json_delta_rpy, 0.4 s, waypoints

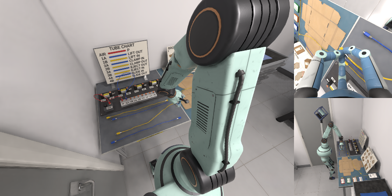R 335 -170 134, -2 -59 -81, 3 81 -59, 0, tips 0 -4 140, 10 2 143, -10 2 143. Base. Head -20 53. Camera 38 184 709, 56 -21 -80, -34 -94 0

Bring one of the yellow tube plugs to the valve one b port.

{"arm": {"position": {"x": 63.7, "y": 85.8, "z": 54.2}, "rotation": {"roll": 24.1, "pitch": -1.0, "yaw": -3.8}, "grip": 0.19, "thumb": {"thumb_x": 0.0, "thumb_y": 16.8, "thumb_z": -12.7}, "index": {"index_x": -31.9, "index_y": -14.9, "index_z": -28.5}, "middle": {"middle_x": 32.5, "middle_y": -14.5, "middle_z": -28.9}}, "base": {"forward": 0.0, "left": 0.1, "turn_left": 0.0}}
